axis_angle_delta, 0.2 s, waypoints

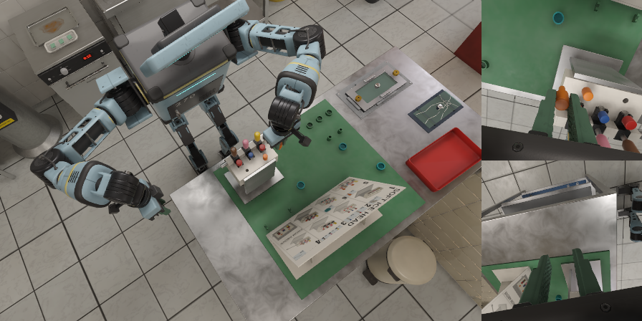R 483 -323 282, 13 18 -98, -99 0 -13, 29. L 521 106 281, -1 1 -100, 2 -100 -1, 16. Base. Camera 827 -195 1180, -34 16 -93, 56 82 -6

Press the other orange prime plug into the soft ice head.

right position: 0.0 0.0 0.0
left position: -0.4 -5.6 1.0; rotation: -0.70 -0.07 -0.71 0.7; gripper: 0.0
base: 0.0 0.0 0.0
